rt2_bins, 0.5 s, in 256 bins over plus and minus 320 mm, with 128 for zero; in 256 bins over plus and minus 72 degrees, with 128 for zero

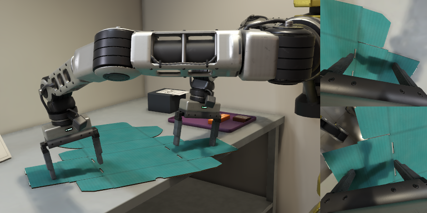R 379 -79 25, 9 14 -99, 56 81 17, 110. L 553 233 25, -9 -13 -99, 56 81 -16, 110. Base. Camera -148 971 406, 51 -83 -23, -86 -52 -3

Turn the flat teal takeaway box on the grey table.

0 146 114 128 128 128 153 0 113 126 127 128 128 153 0 128 128 128
